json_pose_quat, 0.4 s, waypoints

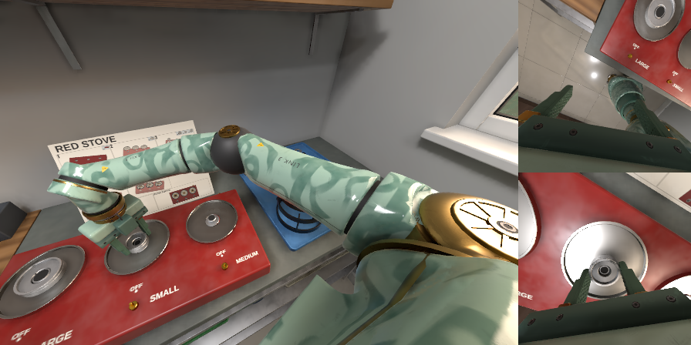R 521 40 99, 0 0 -100, 39 -92 0, 51. L 357 354 295, 0 0 -100, 0 -100 0, 110. Base. Head -41 40. Camera 128 -55 533, 58 -50 -64, -65 -76 0
{"right": {"position": [0.521, 0.040, 0.099], "rotation": [0.000, 0.979, 0.202, -0.001], "gripper": 0.051}, "left": {"position": [0.357, 0.354, 0.295], "rotation": [0.000, 1.000, 0.000, 0.000], "gripper": 0.110}, "base": [0.000, 0.000, 0.000], "head": [-0.709, 0.697]}

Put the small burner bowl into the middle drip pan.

{"right": {"position": [0.520, 0.040, 0.092], "rotation": [-0.002, 0.980, 0.197, 0.002], "gripper": 0.074}, "left": {"position": [0.357, 0.354, 0.294]}}
